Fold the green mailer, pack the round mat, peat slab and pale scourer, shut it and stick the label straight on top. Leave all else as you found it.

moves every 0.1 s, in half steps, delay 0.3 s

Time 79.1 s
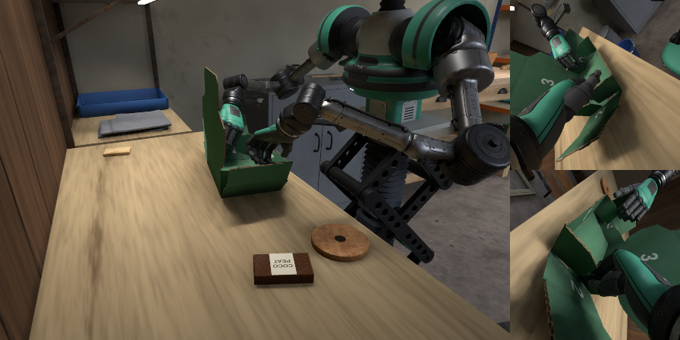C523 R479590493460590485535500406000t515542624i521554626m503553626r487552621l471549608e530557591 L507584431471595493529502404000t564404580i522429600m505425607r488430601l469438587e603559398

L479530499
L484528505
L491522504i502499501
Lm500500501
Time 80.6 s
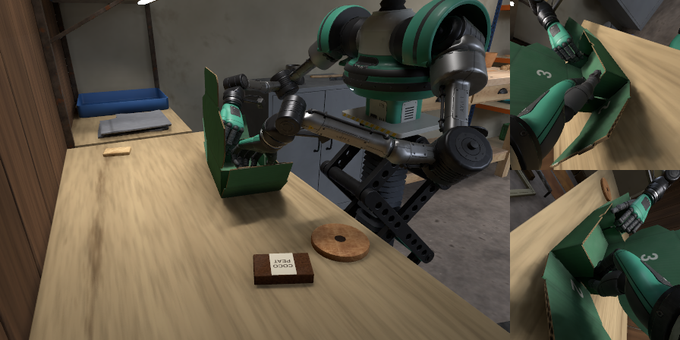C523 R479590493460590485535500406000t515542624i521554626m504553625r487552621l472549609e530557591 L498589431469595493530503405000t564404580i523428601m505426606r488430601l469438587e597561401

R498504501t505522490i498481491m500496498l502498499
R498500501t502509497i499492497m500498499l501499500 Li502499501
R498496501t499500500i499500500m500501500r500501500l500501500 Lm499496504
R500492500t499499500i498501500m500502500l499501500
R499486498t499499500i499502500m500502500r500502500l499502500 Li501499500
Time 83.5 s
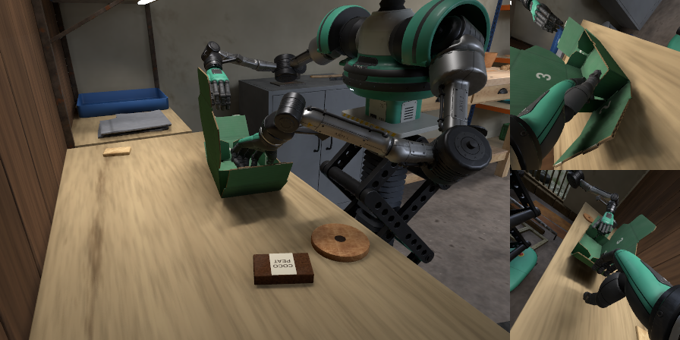C523 R475567537506598480528479406050t515514625i521579625m504579625r487580622l472581609e532543607 L498588430470595492530501404000t564404580i523428601m505426606r488430601l469438587e597560400

R502526503493500498500
R506552505486502495500 Lm500499502
R506572508482502493500e525524506
R504566502481500495500 Li500500501m500498502
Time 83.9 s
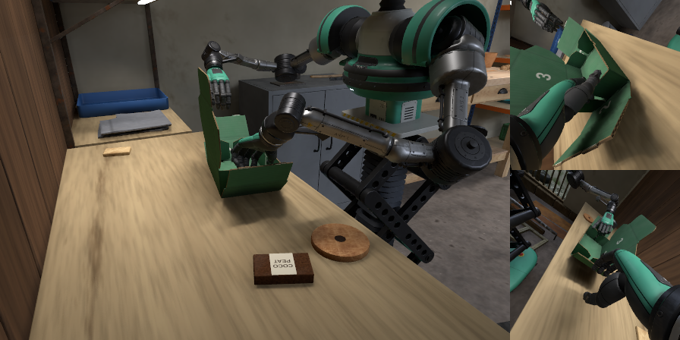C523 R475566537506598479528479406050t515514625i521579625m504579625r487580622l472581609e532543607 L498588430470595492529501404000t564404580i523428600m505426606r488430601l469438587e597560400

R507538477478500494500
R513506447475500494500
R517484437478500494500
R518476441486500495500
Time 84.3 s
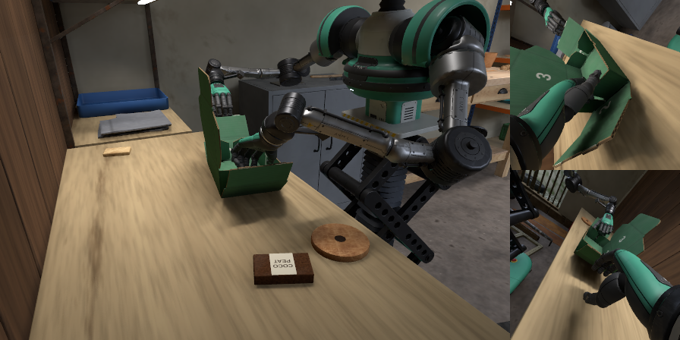C523 R476579538510594467526466410050t515514625i521579625m504579625r487580622l472581609e536548607 L498588431470595492529501404000t564404580i523428601m505425607r488430601l469438587e597561400

R516468442493500498500 Lm500499501
R515466438
R516466435503500500500
R517470434507500502500
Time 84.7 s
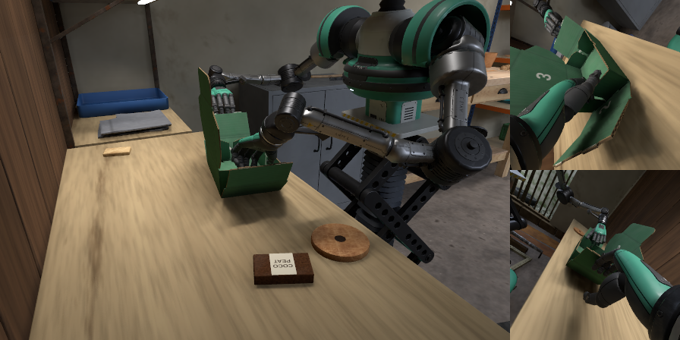C523 R480576526513589456525454415050t515514625i521579625m504579625r487580622l472581609e537553604 L498588430470595492529501404000t564404580i523428601m505425607r488430601l469438587e597561400

R517476437507500502500
R517484437507500502500
R519494435507500502500m500501501e479500476
R517504434508500501500 Li500499501
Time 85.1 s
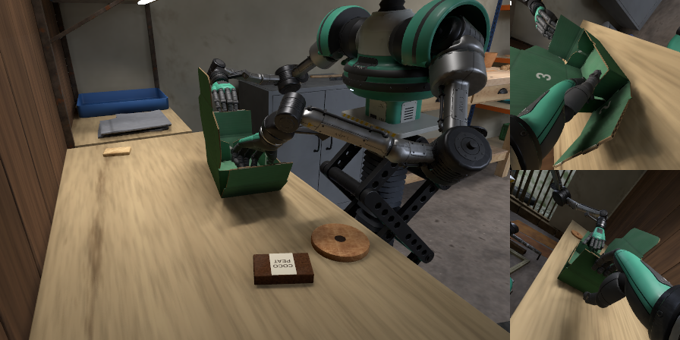C523 R483570513512590458525456414050t515514625i521579625m504579625r487580622l472581609e534554600 L498588431470595492529501404000t564404580i523428601m505425607r488430601l469438587e597561400

R515516441510500503500 Lm500500501
R512528450510500503500
R511540461508500504500
R508548471510500503500
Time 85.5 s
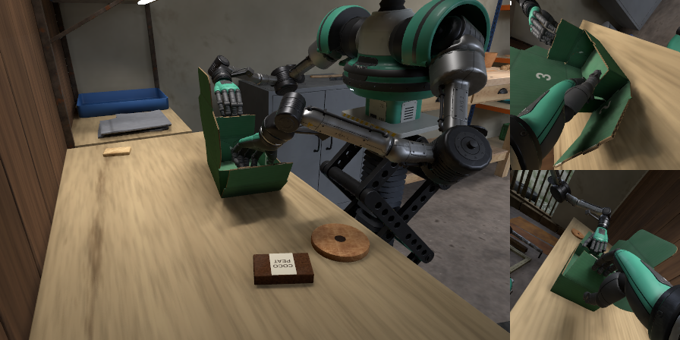C523 R487569501511592463526461411050t515514625i521579625m504579626r487580622l472581609e530554595 L498588431470595492529501404000t564404580i523428601m505425607r488430601l469438587e597560400

R505544481512500503500i500501500m500501500 L502504499i500500501
R503534488515500503500 L500502500
R501528492516500505500 L499500498
R502526493519500505500 L499500498
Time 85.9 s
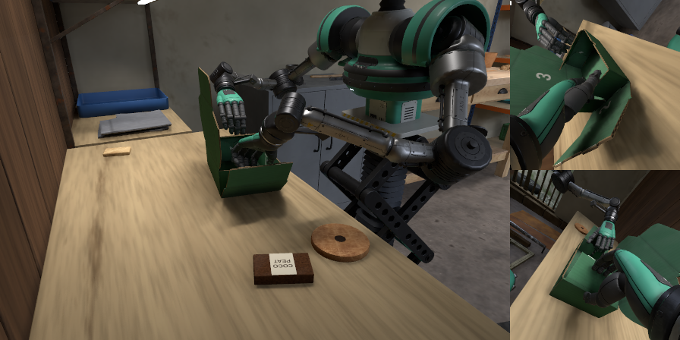C523 R489577494509595469526468409051t515514625i521579625m504580626r487580622l472581609e528557590 L498588430470595492529501404000t564404580i523428601m505425607r488430601l469438587e597560400

R501526494520500507500m501500500 L502500499
R501526494523500507500 Lm500499500
R502530496522500506500
R502528496521500504500
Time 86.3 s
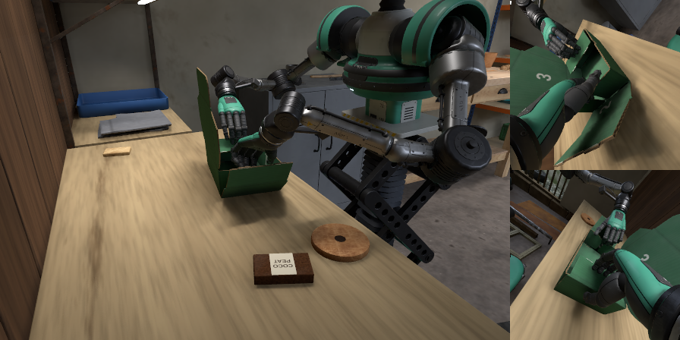C523 R489582493506598480527479406051t515514625i521580625m504580625r487580622l472581609e526556588 L498587430470595492529501404000t564404580i523428601m505425607r488430601l469438587e596560400

R502520499512500503500
Rm499499500
L500502500i500500499
hold
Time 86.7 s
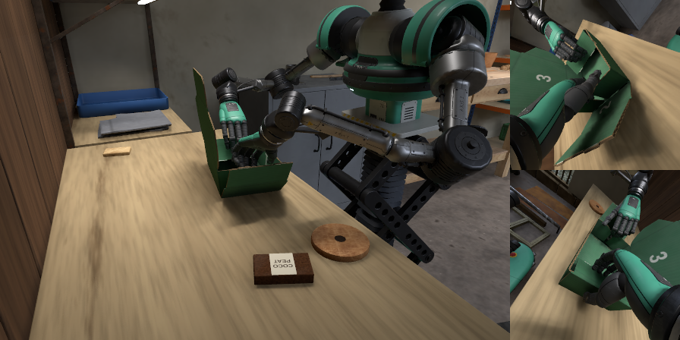C523 R489587492503600493528492404051t515514625i521580625m505580625r487580622l472581609e524556585 L499587430470595492530501404000t564404580i522428602m505425607r488430601l469438587e597560400

hold
R494504502507500502500t500505500m500500501r500495500l500495500 Lm500500501
R491508502512500503500m500500501
R493512500516500505500t500505500m500499500r500495500l500495500
R497514502519500505500t500505499m500499499r501500500l500495500
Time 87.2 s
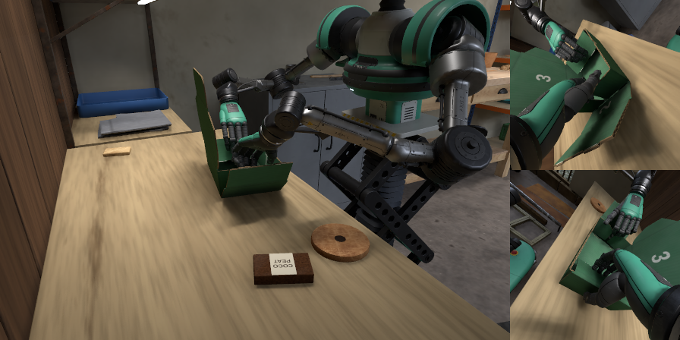C523 R489588492502600495528495404051t515514625i521580625m504580625r487580622l472581609e524556585 L499587430471595492529501404000t564404580i522428601m505425607r488430601l469438587e597560400

R498516504518500504500t500505499l501495500
R498516504515500503500t500504500r500501500l501495500
R498514504512500503500t500503500l500495500
R498512504511500504500t500503500l500495500
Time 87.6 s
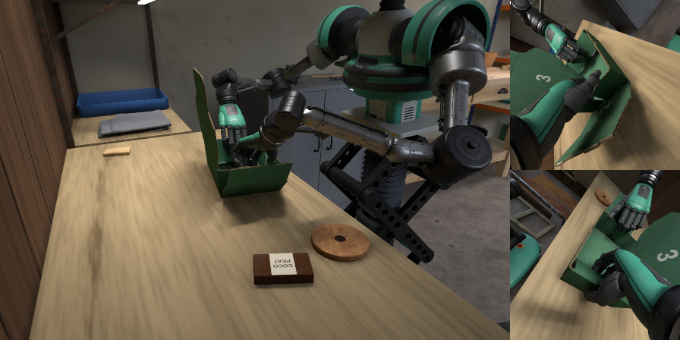C523 R488590493498600505528505404045t515520625i521580625m504580625r487576622l472575609e522554582 L499587430471595492529501404000t564404580i522428601m505425607r488430601l469438587e597560400

R499508506510500503500t500503500l500495500
R499506506t500503500l500495500
R498504504503500500500t500503500l500500499
R498502504t500503500l500501500 Lm499500500
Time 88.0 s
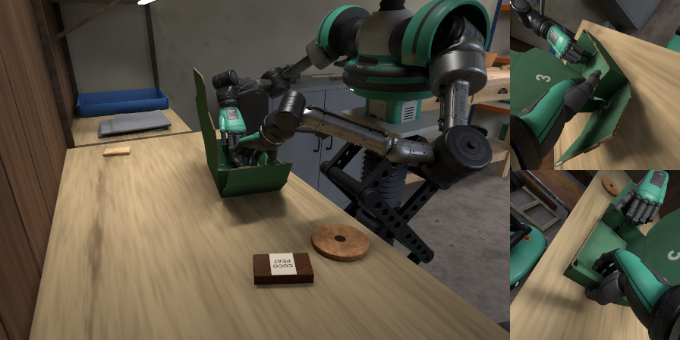C523 R488593494496599514528514405041t515524624i521580625m504580625r487577622l472568609e520554580 L499587430471595492529501404000t564404580i522428601m505425607r488430601l469438587e597560400

Rt500503500 Lm499500500
Rt499503500 Lm501500500
R500500503493500498500t500504499i500497500m500499500r500499500l500509500 Li500500501m501500500
R498498504486500495500t500505498i500495500m500498500
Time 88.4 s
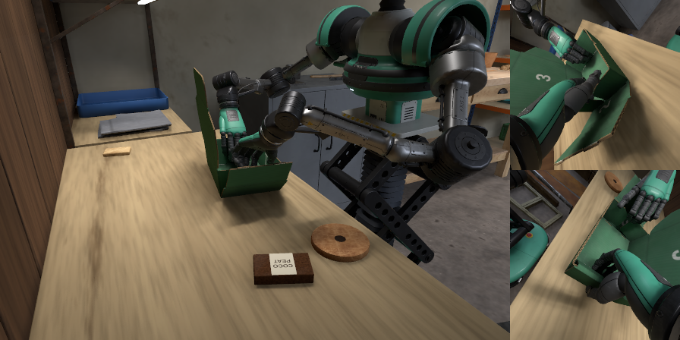C523 R487593495495599517528517405038t516528624i521580625m504580625r487577622l472567609e520554580 L499587430471595492529501404000t564404580i522428600m505425607r488430601l469438587e597560400

R498496507480500493500t501507498i500494500m500497500
R498494507477502493500t501507498r500498500
R496496508475502494500t501508498i500495499m500498500 Li501500500
R496496508475500494500t500508498i500494499m500497500
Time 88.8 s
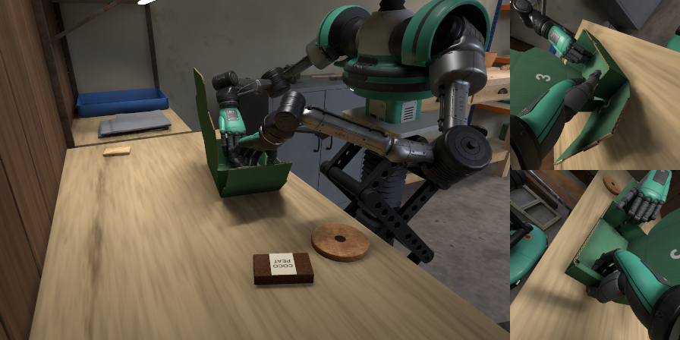C523 R487593496496599512528513405035t515530624i521579625m504580625r487577622l472574609e521554582 L499587430471595492529501404000t564404580i522428601m505425607r488430601l469438587e597560400

R496496508475500494500t500508498i500494499r500498500
R497496510477500493500t500509497i500493499m500497499 Li500499501
R499498508481500495500t501510497i499493499m500497499r500498500l500499500
R498500507484500495500i499493499r500497499
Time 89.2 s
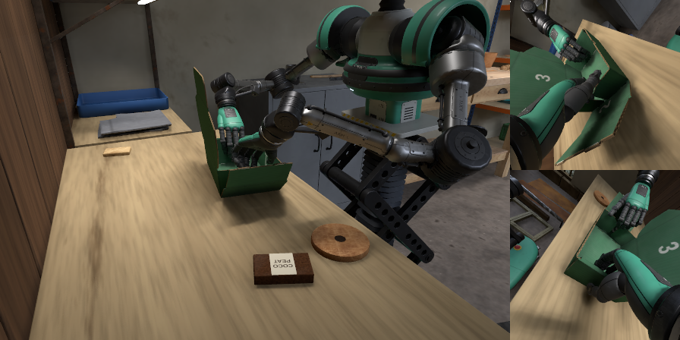C523 R487592496501600496528496404028t516533623i521576625m504577625r487576622l472576609e525556587 L499587430471595492529501404000t564404580i523428601m505426606r488430601l469438587e597560400

Rt501508498i500493499m500498500
Rt501509498i500491499m500497500
Rt501510497i500491498m500496499l500499500
Rt501512496i500490498m500496499
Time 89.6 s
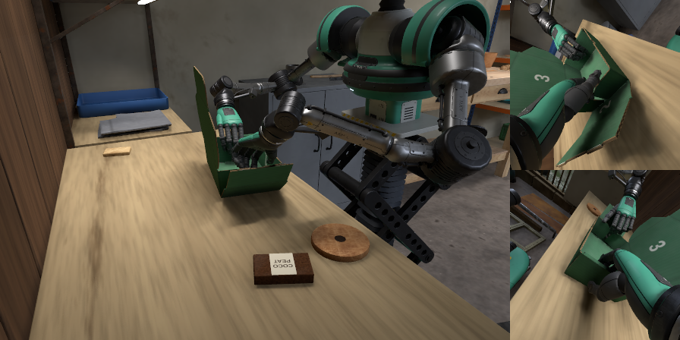C523 R487592497505598482528481406021t516538622i521573625m504575624r487574622l472576609e528557590 L499587430471595492529501404000t564404580i523428601m505425607r488430601l469438587e597560400

Rt501514495i500489497m500495499r500498500
Rt501515495l500499500
Rt502516494i499488497m500495499r500497500
Rt502517493i499487497l500499500
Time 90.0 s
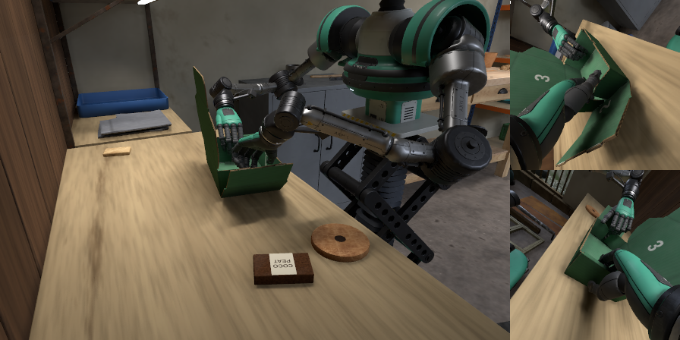C523 R487592497506598481527480406020t516538622i521572625m504573624r487573621l473575609e528557590 L499587430471595492529501404000t564404580i523428601m505425607r488430601l469438587e597560400

Rt502518493m500494499r501497499l500499500
R502498499t502519492i500486497m500494498r501496499
hold
R502498499t502521491i499485496m500493498l500499500 Li500499500
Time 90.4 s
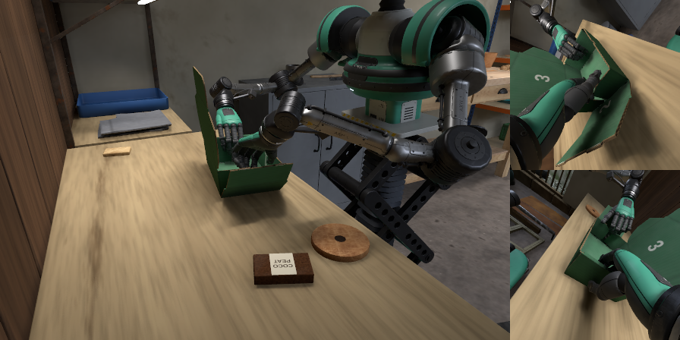C523 R487592498506598481527480406019t516539623i521572625m504573625r487573622l473574609e528557590 L499587430471595492529501404000t564404580i523428601m505426607r488430601l469438587e597560400

hold
Lm499499501
hold
hold
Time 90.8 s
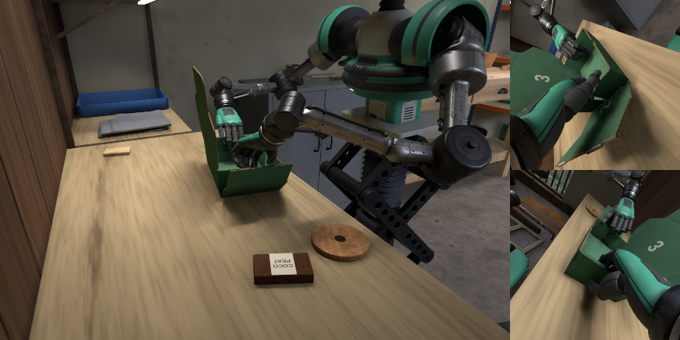C523 R487592497506598481527480406018t516539623i521571625m504572624r488572621l473573609e528557590 L499587430471595492529501404000t564404580i523428601m505426606r488430601l469438587e597560400

hold
Li500500501
R500502500497500500500
R501506502493500498500 Lm500499500
